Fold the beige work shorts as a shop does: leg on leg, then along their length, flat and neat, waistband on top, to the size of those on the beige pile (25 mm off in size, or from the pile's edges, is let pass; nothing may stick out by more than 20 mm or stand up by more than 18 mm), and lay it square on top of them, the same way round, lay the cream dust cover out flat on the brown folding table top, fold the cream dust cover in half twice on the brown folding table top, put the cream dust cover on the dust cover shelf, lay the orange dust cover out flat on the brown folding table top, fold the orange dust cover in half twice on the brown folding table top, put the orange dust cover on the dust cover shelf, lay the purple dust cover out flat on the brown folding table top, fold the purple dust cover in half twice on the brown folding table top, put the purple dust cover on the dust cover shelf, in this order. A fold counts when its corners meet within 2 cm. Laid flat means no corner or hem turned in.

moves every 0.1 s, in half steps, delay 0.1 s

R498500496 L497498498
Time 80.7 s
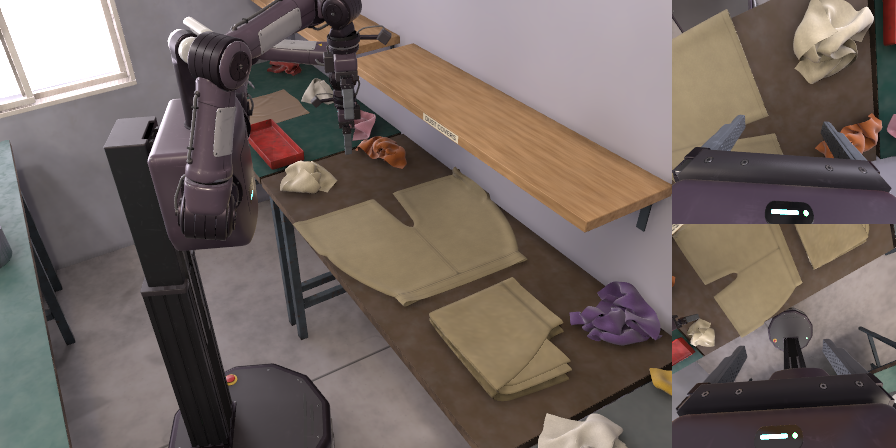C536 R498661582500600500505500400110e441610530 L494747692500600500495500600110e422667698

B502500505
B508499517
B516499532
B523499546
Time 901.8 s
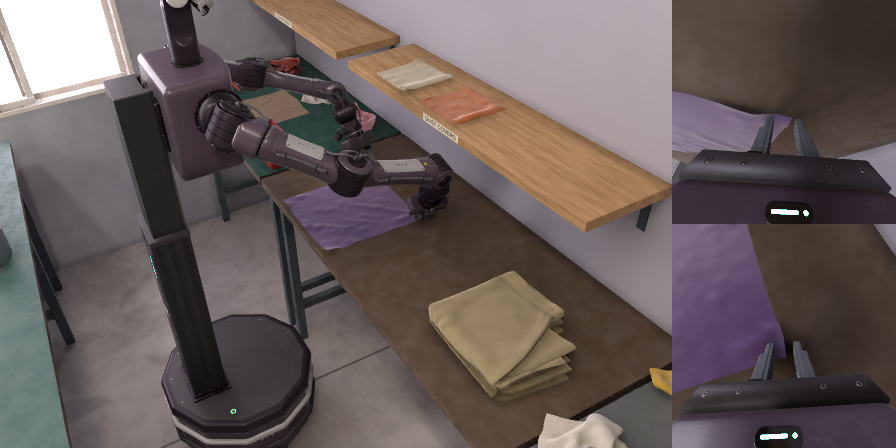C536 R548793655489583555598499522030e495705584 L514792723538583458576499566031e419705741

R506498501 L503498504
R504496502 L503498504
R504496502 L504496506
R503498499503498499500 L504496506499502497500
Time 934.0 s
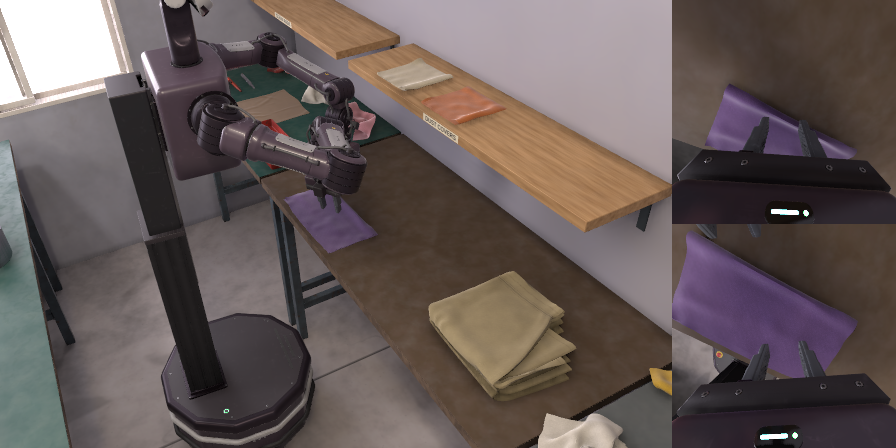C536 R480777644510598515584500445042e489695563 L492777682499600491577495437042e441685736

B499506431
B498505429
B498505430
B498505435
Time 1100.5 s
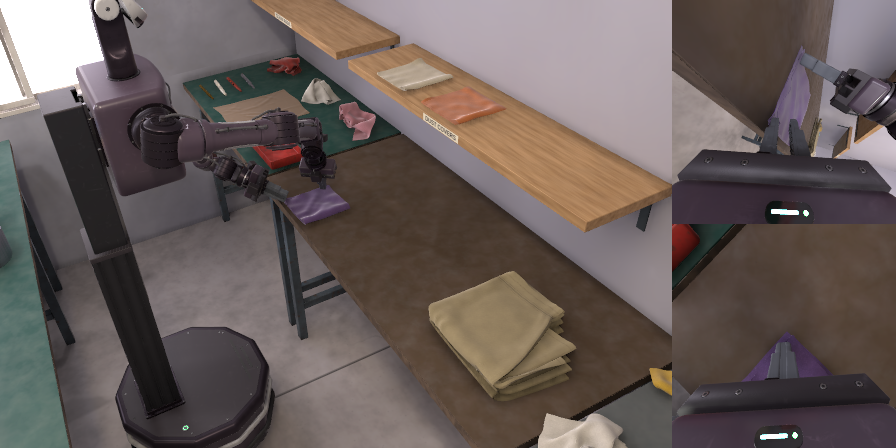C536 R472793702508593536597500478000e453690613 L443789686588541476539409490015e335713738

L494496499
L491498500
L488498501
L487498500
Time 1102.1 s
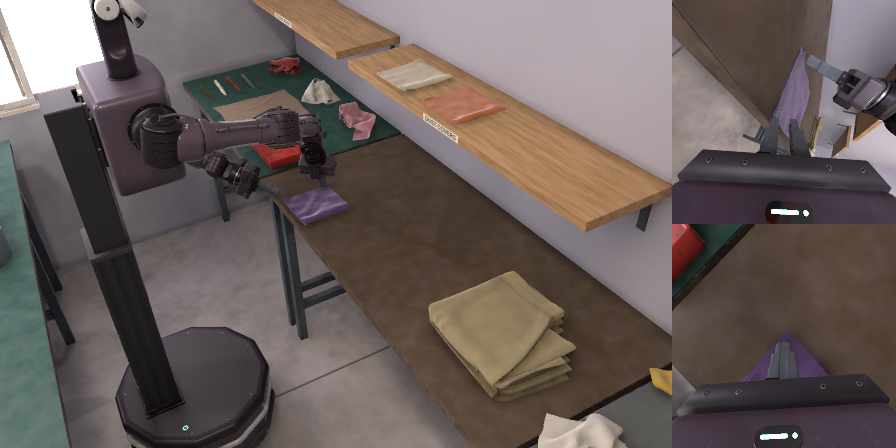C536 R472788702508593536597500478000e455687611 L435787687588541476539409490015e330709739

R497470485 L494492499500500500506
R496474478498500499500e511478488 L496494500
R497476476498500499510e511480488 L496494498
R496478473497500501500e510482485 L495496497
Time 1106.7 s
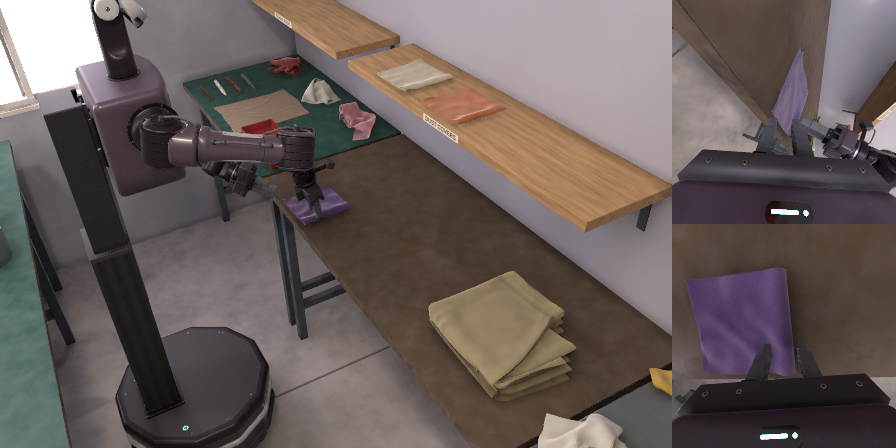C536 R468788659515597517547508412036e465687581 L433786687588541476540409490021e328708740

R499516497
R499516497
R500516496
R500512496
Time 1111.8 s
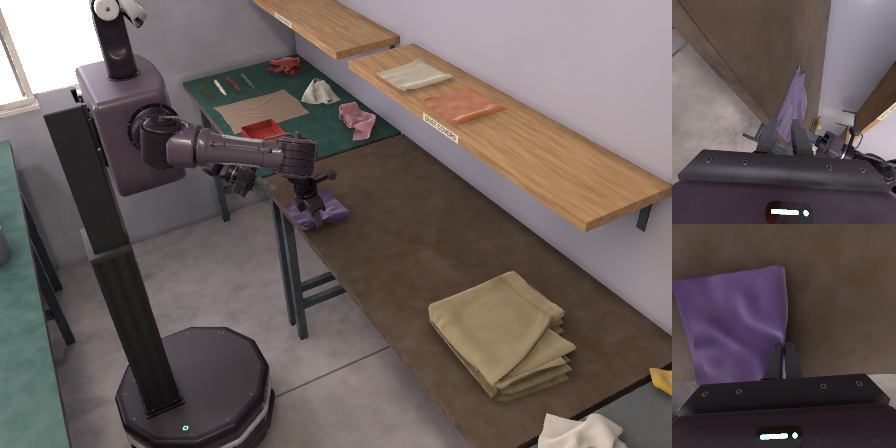C536 R469792651516598514546505411005e465688575 L433786687588541476540409490021e328708740

hold
R500498496 L497500492501498498500
R500498491 L492500485501494498507
R500500487 L490498477500490500500
R501500485 L488498471500488500513e507520490
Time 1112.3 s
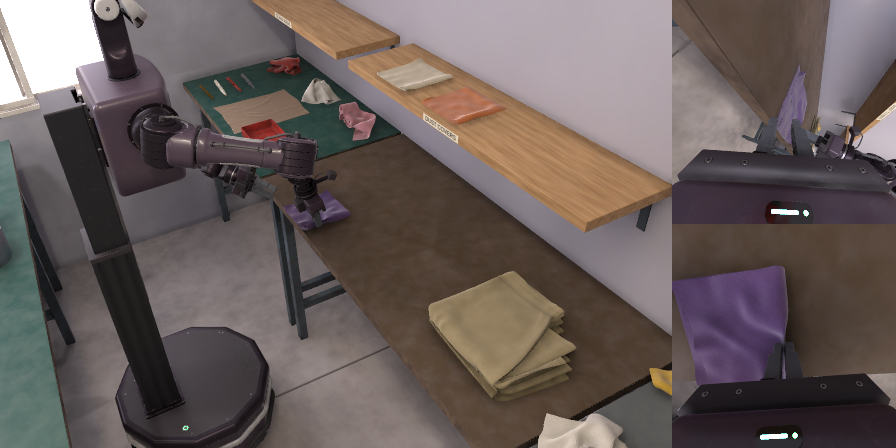C536 R469792650516598514546505411004e465688574 L432786685589540479539409491021e328710739

R500500482 L489500469499486497500e510526485
R502498483 L491502469499486497520
R502498483 L493506470501484498500
R501500485 L498506470501484498506
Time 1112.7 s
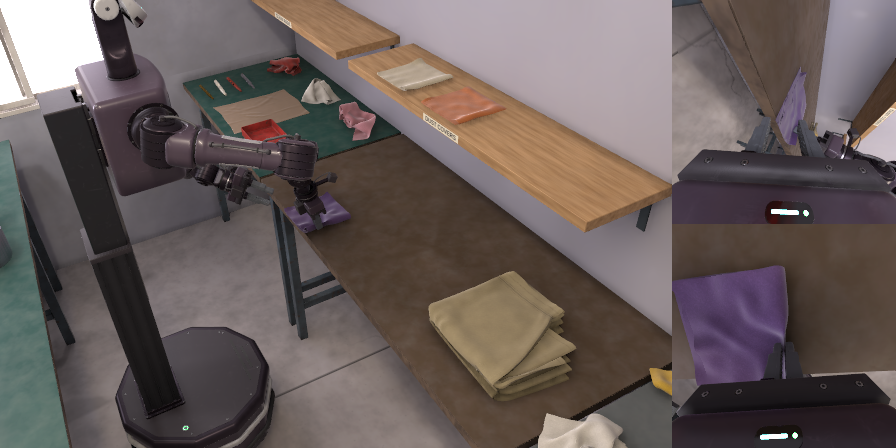C536 R470792646516598514546505411004e465688571 L431786679591539488539408495041e330717734

R501500485 L501508471500484496500
R502500483 L503510472500484496506
R502498483 L505514473502484496500
R501498485 L507516474500484496507
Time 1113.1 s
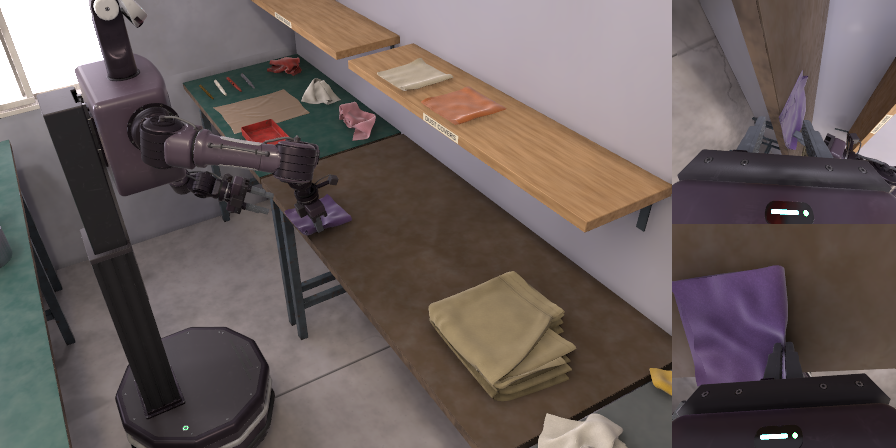C536 R470793643516598514546505411005e465687568 L431788673593537499537407500053e332727726

R501500485e501494494 L507516474499486497500
R498502486 L506516476501486498500
R498504490 L504512484501490498500
R499504493 L501508489501494498500
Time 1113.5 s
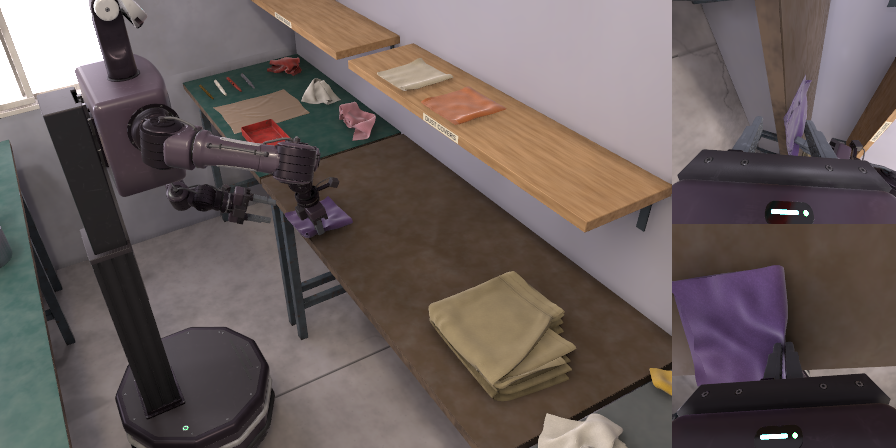C536 R470793640516598514546505411005e465687566 L433792667593535509535406504060e334735717

L502502496
hold
hold
hold
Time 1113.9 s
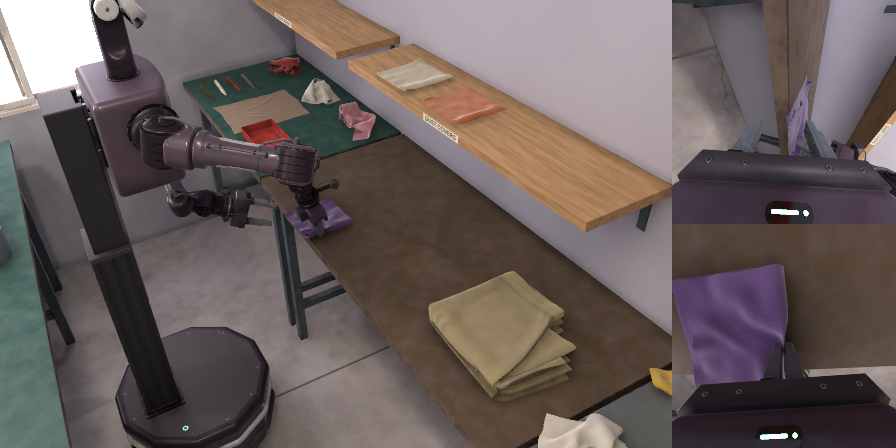C536 R471793640516598514546505411005e465687566 L433793667593534511534406504060e335736715

R498500499500500500503
hold
R499500497500500500509
R500500496
R501496494500500500506
R501496494
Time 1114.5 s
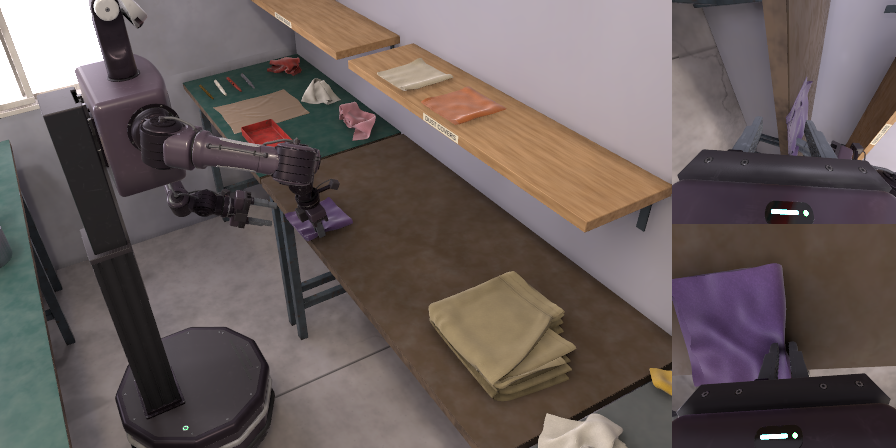C536 R471793639516598514546505411020e464687565 L433793667593534511534406504060e335736716

R502496496500500500507
R502496496
R503496495501500498507
R501496494
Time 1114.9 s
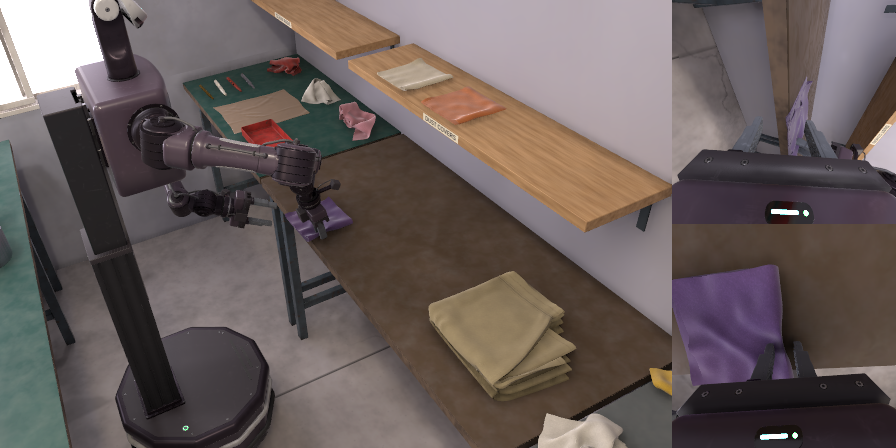C536 R472793638516598514546505411033e464686564 L433793667593534511534406504060e335736716

R501496494
R501496494
R500492496
R498486495
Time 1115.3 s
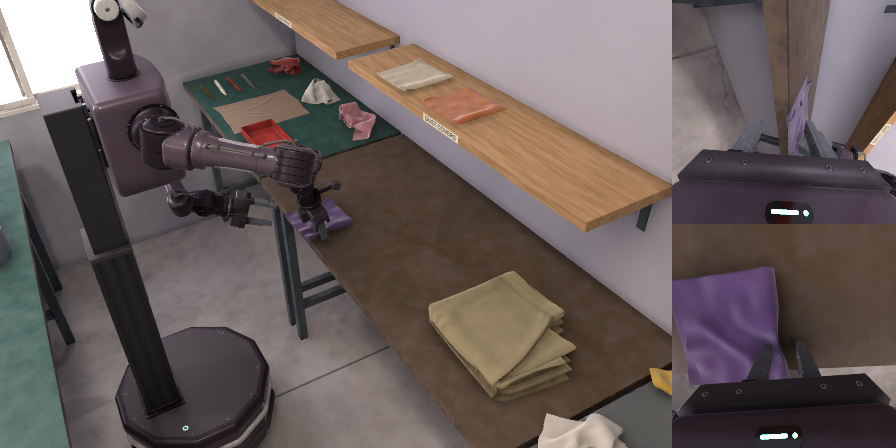C536 R472792637516598514546505411034e464686562 L433793667593534511534406504060e335736716

R497474494500500500508
R495464493500498500500
R489460495502494496514
R484460496504490493500e499478479
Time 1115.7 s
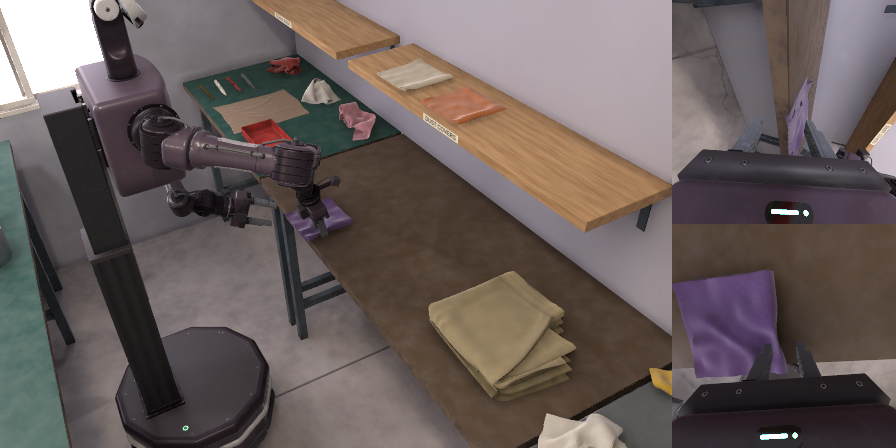C536 R471786635517597515547506412034e464682559 L433793667593534511534406504060e335736716

R478462495507484490519e496476473
R471468499512478486500
R471474499510478485500
R479482501507486490500
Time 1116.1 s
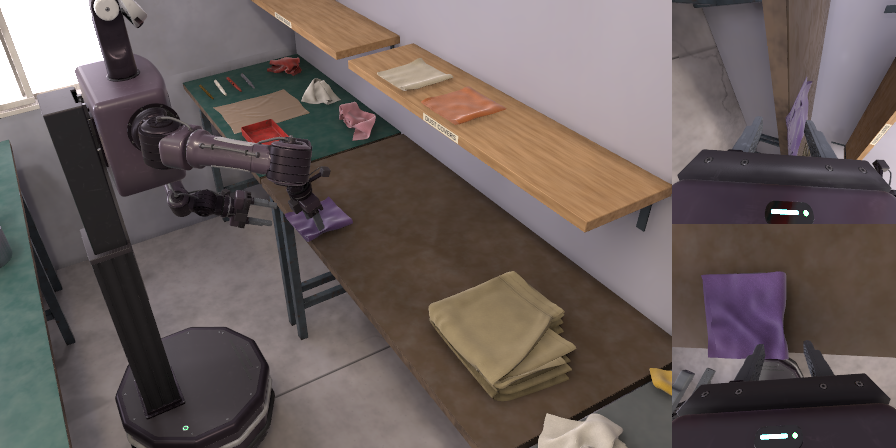C536 R466779635522594524559506420055e462679551 L433793667593534511534406504060e335736716

R489490503505492496500
hold
hold
hold
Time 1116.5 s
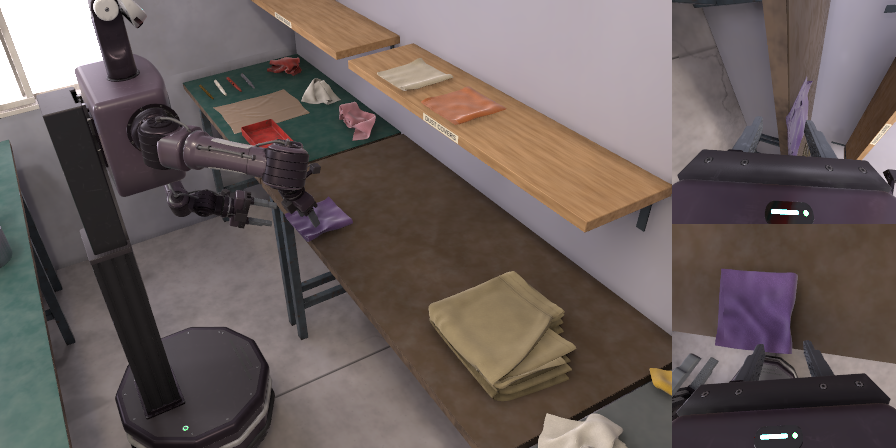C536 R465777635524593528564506423055e462679550 L433793667593535511534406504060e335736716

hold
hold
hold
R497500501
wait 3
L505500496498498499500
L513500493
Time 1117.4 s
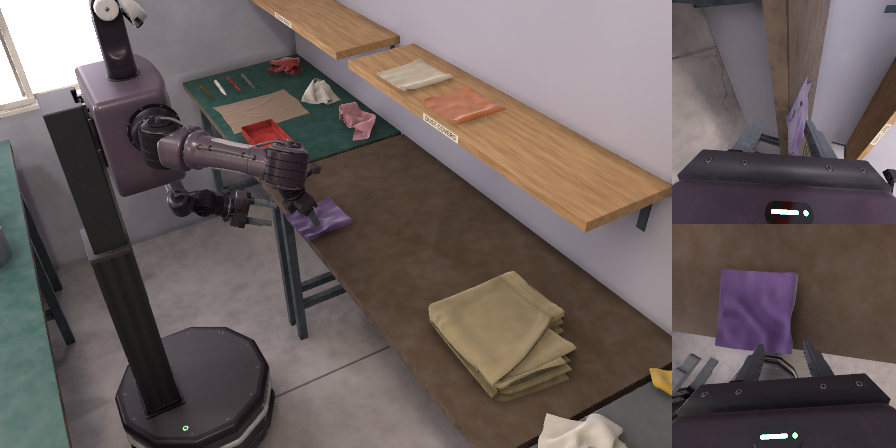C536 R465777635524593527564506423055e462679550 L433793667593534511534406504060e335736715

L521500490500496500500
L528500490
L531502489500498500500
L531502489500498500500
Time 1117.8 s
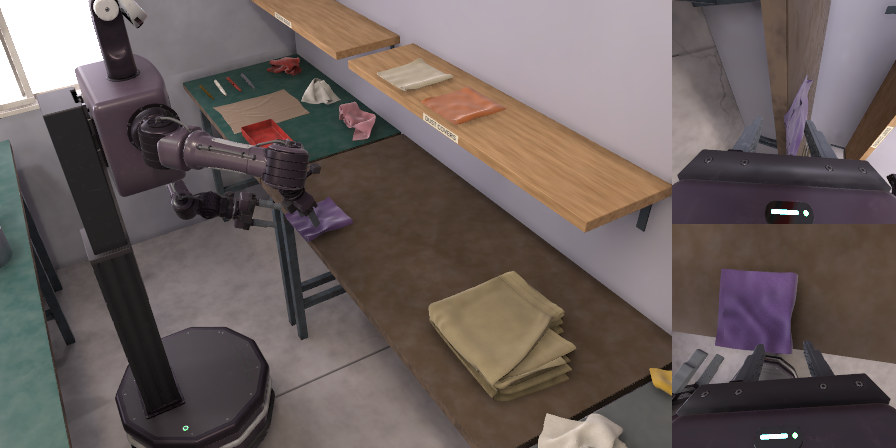C536 R465777635524593527564506423055e462679550 L439793665593534513534406505060e339738711

L530502491
L529504492
L528510494
L525512495e525504486
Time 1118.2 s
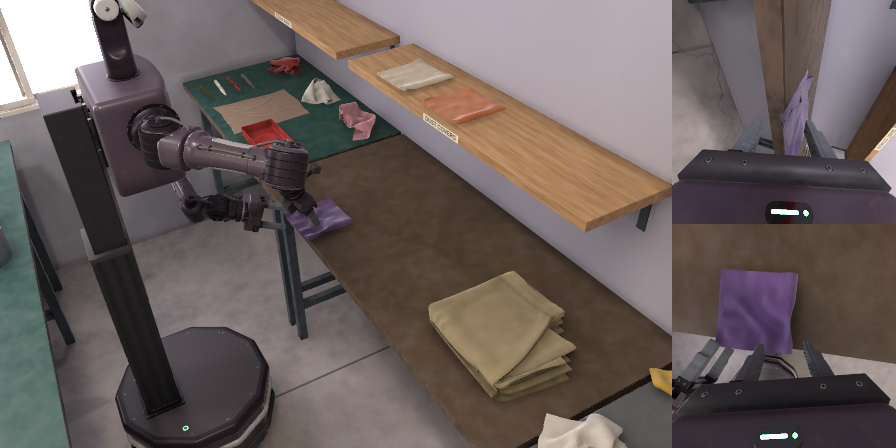C536 R465777635524593528564506423055e462679550 L446795663593534514534406505060e343740708

L518508496e521502490
L511506497500500500500e513504493
L504506500
L500504500
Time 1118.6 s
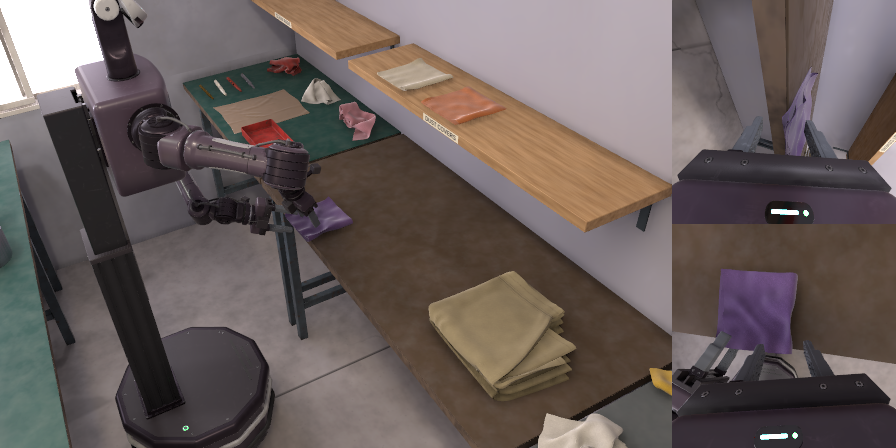C536 R465777635524593527564506423055e462679550 L450797662593534514534406505060e346741706

R497498501 L497506501
L498510499
L500510500
L500508500
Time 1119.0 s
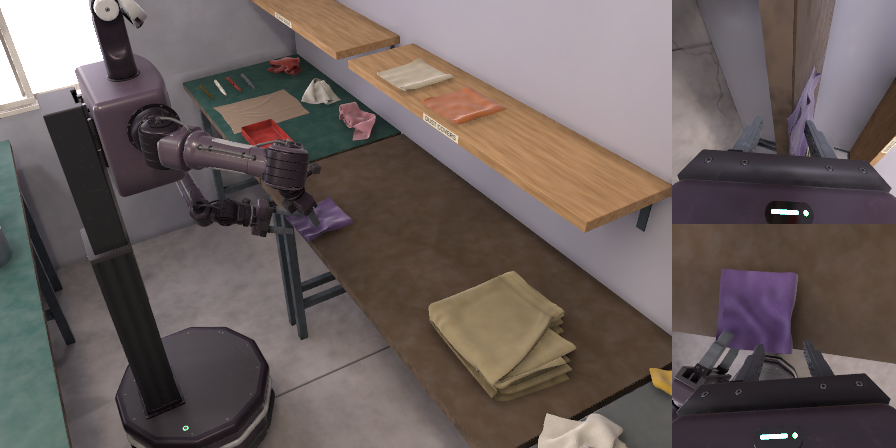C536 R464777635524593528564506423055e462679550 L450799662593534514534406505060e346741705

L498506499
L498504499
hold
hold
